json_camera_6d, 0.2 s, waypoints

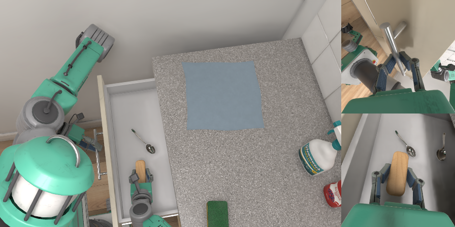R -110 221 1236, -10 -49 87, 99 -7 7, 36. L -280 136 1289, 76 49 42, 62 -39 -68, 9. Camera 1289, 3 -37 -93
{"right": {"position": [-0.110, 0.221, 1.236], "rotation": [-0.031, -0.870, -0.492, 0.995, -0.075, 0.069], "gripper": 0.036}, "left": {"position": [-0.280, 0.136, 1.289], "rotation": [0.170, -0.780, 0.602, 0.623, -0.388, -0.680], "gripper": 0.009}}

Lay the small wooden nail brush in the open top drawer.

{"right": {"position": [-0.110, 0.229, 1.256], "rotation": [-0.029, -0.868, -0.496, 0.996, -0.068, 0.061], "gripper": 0.000}, "left": {"position": [-0.280, 0.137, 1.289], "rotation": [0.172, -0.780, 0.602, 0.625, -0.386, -0.679], "gripper": 0.000}}
